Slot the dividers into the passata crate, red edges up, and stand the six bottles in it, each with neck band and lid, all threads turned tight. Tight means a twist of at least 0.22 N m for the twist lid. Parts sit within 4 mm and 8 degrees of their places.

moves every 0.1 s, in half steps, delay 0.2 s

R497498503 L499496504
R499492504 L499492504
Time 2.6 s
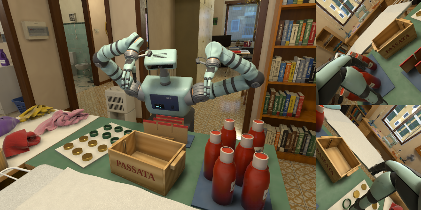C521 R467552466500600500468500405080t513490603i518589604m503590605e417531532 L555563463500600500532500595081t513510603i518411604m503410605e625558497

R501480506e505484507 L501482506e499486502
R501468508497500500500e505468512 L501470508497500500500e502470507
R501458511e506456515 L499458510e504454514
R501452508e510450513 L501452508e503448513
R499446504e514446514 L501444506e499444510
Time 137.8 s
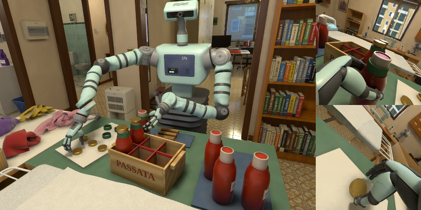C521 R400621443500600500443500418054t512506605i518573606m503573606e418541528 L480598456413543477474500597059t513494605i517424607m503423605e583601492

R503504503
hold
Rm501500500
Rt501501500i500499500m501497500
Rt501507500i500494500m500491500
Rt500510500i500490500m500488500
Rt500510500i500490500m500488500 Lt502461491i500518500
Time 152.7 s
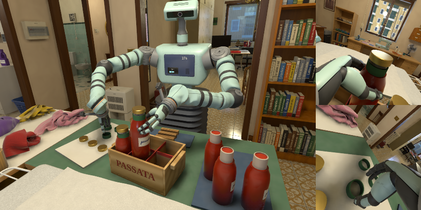C521 R427614478501600500502500600054t512506604i518573605m503573606e425542521 L482573402411544487486501599058t512494605i516423607m502422606e584570460

L502556504e495520512
L503560505
L503556505
L503542503
L503526503
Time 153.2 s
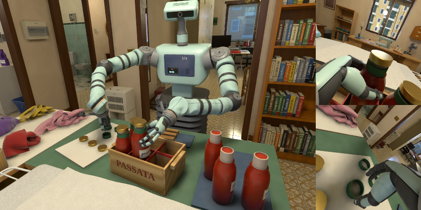C521 R427614478501600500502500600054t512506604i518573605m503573606e425542521 L482587402411544487486501599058t512494605i516423607m502422606e584576464

L503514505
L505506504
L503498503
Lt503461491
hold
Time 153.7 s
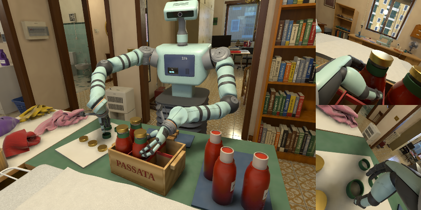C521 R427614478501600500502500600054t512506604i518573605m503573606e425542521 L482596403411544487486501599058t513494605i516423607m502422606e583580466

hold
L502498504t501479498i500509501m501510499
Lt501500500i500500501m500501500
L502498504t500501500i500499500m500499500
Lt500501500i500499500m500498500
Lt500501500i500498500m500498500
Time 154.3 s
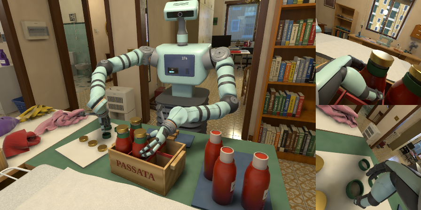C521 R427614478501600500502500600054t512506604i518573605m503573606e425542521 L482596403411544487486501599062t512496605i517422607m502422606e583581467

Lt500501500i500497499m500497500
Lt500502500m500497500
hold
Lt500502500
Lt501500500i499497499m500499500
hold
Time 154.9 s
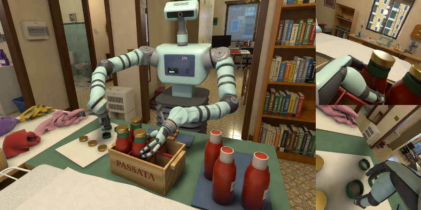C521 R427614478501600500502500600054t512506604i518573605m503573606e425542520 L482596403411544487486501599068t512500605i517421607m502418606e583581467

Lt500499500i499496499
Lt500498500i501491498m501505500
Lt500492500m501511500
L503496503500498500500t500491499m501511499
Lt500502500i501498500m500499500
L502496501t500486500i500509502m500502499
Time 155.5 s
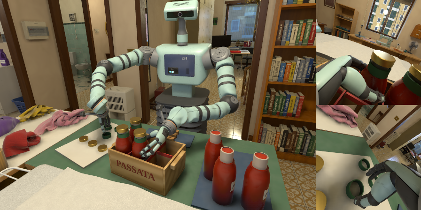C521 R427614478501600500502500600054t512506604i518573605m503573606e425542521 L482596403411544487486501599068t513499605i517416606m503422606e583581467

R503496503 Lt501469497i500521503m500508499
Lt503457492i499528502m500513499
Lt502462491m500516498
Lt502460490i499524499m501519498
Lt502460489m501518497
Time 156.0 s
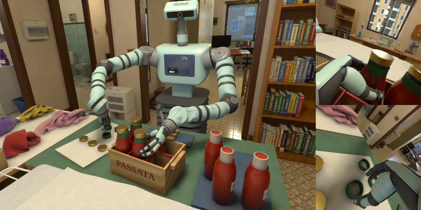C521 R427614478501600500502500600054t512506604i518573605m503573606e425542521 L482596403411544487485501599059t513494605i517423607m503422605e583581467

hold
Li500522499
hold
L503494500500502500500
L503492500
L503490500
L502488501
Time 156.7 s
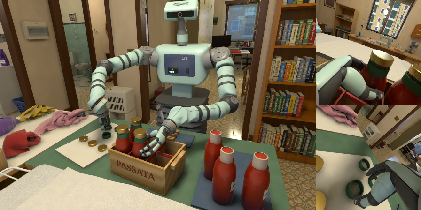C521 R427614478501600500502500600054t512506604i518573605m503573606e425542521 L482596403411544487486501599058t513494605i518424607m504423605e583581467

L502488501
L502486501
hold
L503488503
L504488501
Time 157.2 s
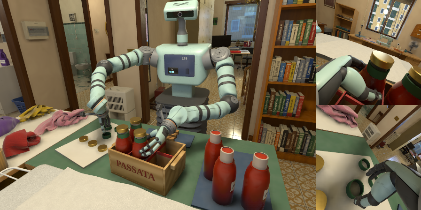C521 R427614478501600500502500600054t512506604i518573605m503573606e424542521 L481595403411544487486501599058t510494605i517424607m503422605e583580466

Lt508460490
L502490501
L503488503
hold
hold
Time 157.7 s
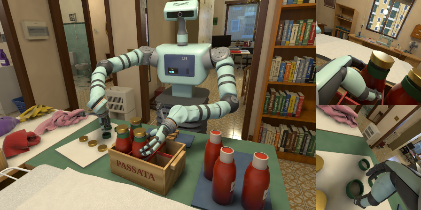C521 R427614478501600500502500600054t512506604i518573605m503573606e424542521 L481594402411544487486501599058t511494605i517424607m503422605e583579466

hold
hold
Lt508460490m500518498
L503492503
hold
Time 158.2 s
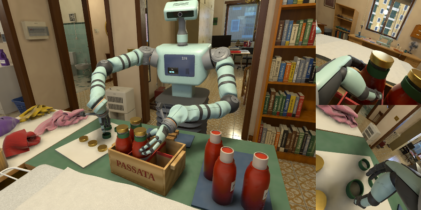C521 R427614478501600500502500600054t512506604i518573605m503573606e424542521 L482594402411544487486501599058t511494605i517424607m503423605e583579466

hold
L503496503
L503498503
L502498504
L502498504e495494496
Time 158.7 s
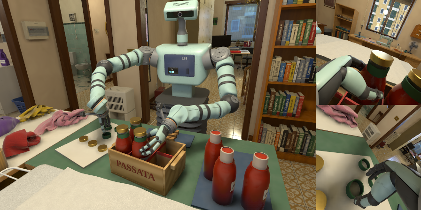C521 R427614478501600500502500600054t512506604i518573605m503573606e424542521 L482594402411544487486501599058t514494605i517424607m502423605e583579466

L502500504e495494496
L503500503t504459489e494498498
Le494498498
hold
hold
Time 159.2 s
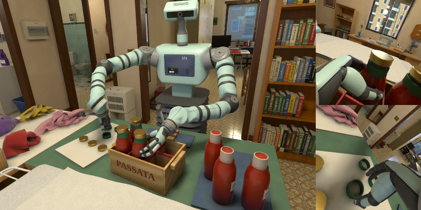C521 R427614478501600500502500600054t512506604i518573605m503573606e425542521 L481596402411544487486501599058t513494605i517424607m502423605e583579466

hold
L503490503
L503484503
L504484501
L504486501
L504492501
L503498503
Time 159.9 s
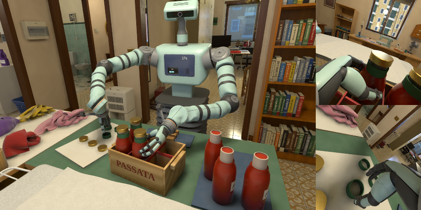C521 R427614478501600500502500600054t512506604i518573605m503573606e425542521 L482595402411545487486501599058t512494605i517424607m502423605e583579466

L503500503
L503500503
hold
hold
L503498505t504469494i499516500m501514498
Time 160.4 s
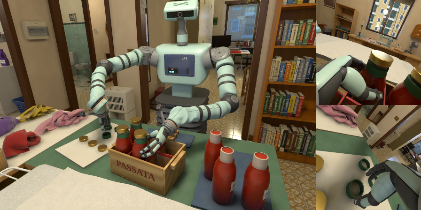C521 R427614478501600500502500600054t512506604i518573605m503573606e425542521 L482596402411544487486501599058t512494605i517424607m502423605e583579466

L502498507t501489500i500505501m500505500
Lt500501500i500499500m500499500
L503496503t500501500i500499500
Lt500501500i500499500m500498500
Lt500501500i500498500m500498500
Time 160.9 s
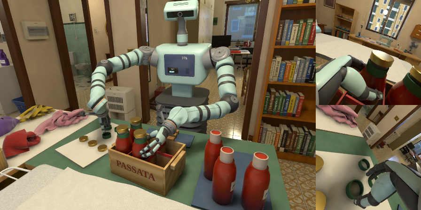C521 R427614478501600500502500600054t512506604i518573605m503573606e425542521 L482596402411544487486501599061t512495605i517423607m503422606e583580466

Lt500505499i500496499m500495500
Lt501512499i500494499m500492500
Lt501510499i500493498m501495500
Lt500504500i501492498m501499500
L510488503m501502500
L526474506i501496499
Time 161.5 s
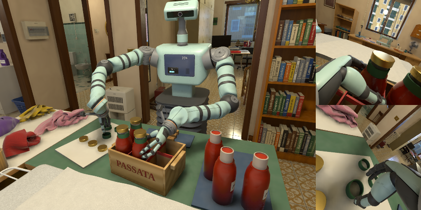C521 R427614478501600500502500600054t512506604i518573605m503573606e425542521 L482596402411544487486501599079t513507604i517418606m503414606e583580466

L540460508t500498500
L552448509i500499500e554482485
L546450510i500501500
L529458506i500502501
L527468505500498500500i500503501
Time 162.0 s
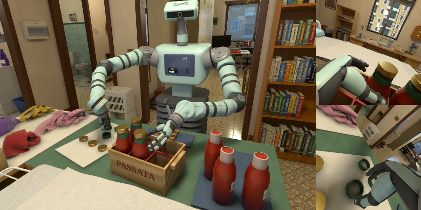C521 R427614478501600500502500600054t512506604i518573605m503573606e425542521 L490588403411544487486501599079t513505605i518412605m504416606e592578464

L542476506502496501500i500504500
L567478507502494501500i500503500
L597476508499492502500e582490514
L616474511500490503500e600482521
L625472513500490503500
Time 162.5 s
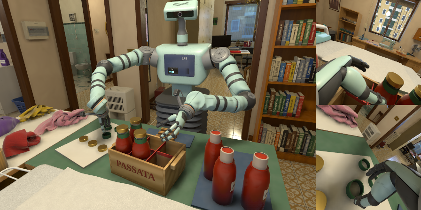C521 R427614478501600500502500600054t512506604i518573605m503573606e425542521 L502580404412544485483500599076t513505604i518417605m504416606e603576465

L627472510500488503500
L627474504502488501500
L619478498500486500500e588456542
L606484489500484500500e569460536
L585502482500484500500e544480532
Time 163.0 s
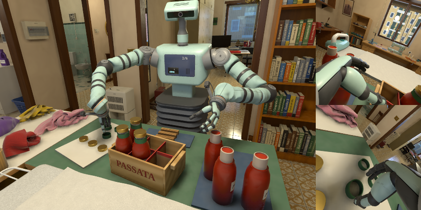C521 R427614478501600500502500600054t512506604i518573605m503573606e425542521 L536574406413543475473499596076t513505604i518416605m504416606e632569474

L558526483500488500500e522504526
L534538487499492502500e505520519
L515544494
L504532501
L499512504
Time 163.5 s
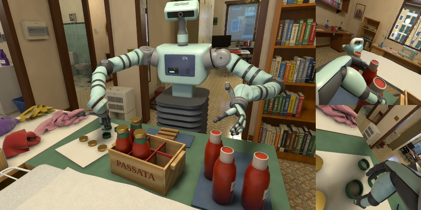C521 R427614478501600500502500600054t512506604i518573605m503573606e425542520 L556578402416542465462499592076t513505604i518416605m504416606e643566482

hold
hold
hold
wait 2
L497498500
hold
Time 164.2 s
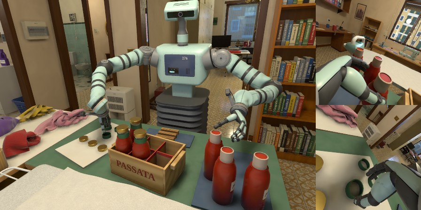C521 R427614478501600500502500600054t512506604i518573605m503573606e425542520 L557582402416542465461499592076t513505604i518416605m504416606e643569484

hold
hold
R500518503 L493514499
R499538504 L483532496
R499544504499500502500 L475542492498500499500
R500540503 L472546490
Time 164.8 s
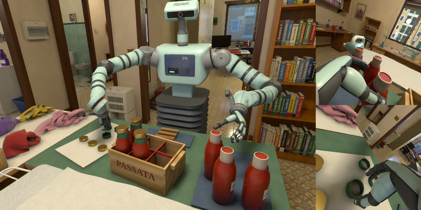C521 R427616478501600500502500600054t512506604i518573605m503573606e425543520 L556584401416542465461499592076t513505604i518416605m504416606e641570484

R500524503 L475542492
L481532495
L490516499
hold
L500498503
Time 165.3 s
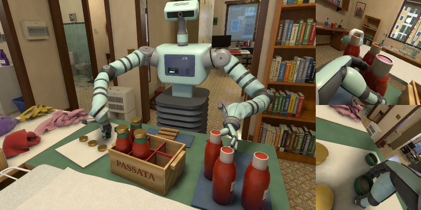C521 R427625478500600500502500600054t512506604i518573605m503573606e427549519 L549596398416542465461500592076t513505604i518416605m504416606e633580484

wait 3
R499496502
hold
hold
Rt501504501i500498500m500497500 Lt500496500i500504500m500502499
Rt501506501i500496500m500495500 Lt500491500i500509500m500508499
Rt501505500i500496500m500495500 Lt500487500i500513500m500512500
Ri500495500m500495500 Lt500489500i500511500m500513500
